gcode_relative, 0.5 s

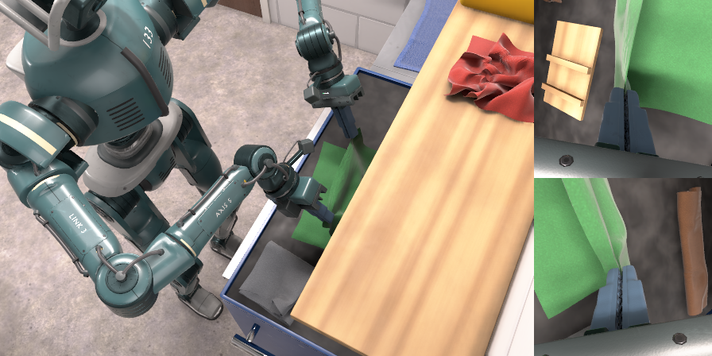R 519 -6 478, 58 15 -80, 81 0 59, 2. L 481 190 495, 53 -28 -80, -83 0 -55, 2. Base. Camera 736 -403 1417, -34 39 -86, 86 49 -12

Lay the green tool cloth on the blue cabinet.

T1 G91 G1 X-25.2 Y0.3 Z-21.3 A-0.4 B1.6 C0.0 S0.0
T2 G91 G1 X-30.3 Y-0.9 Z-28.8 A-0.1 B0.9 C0.1 S0.0
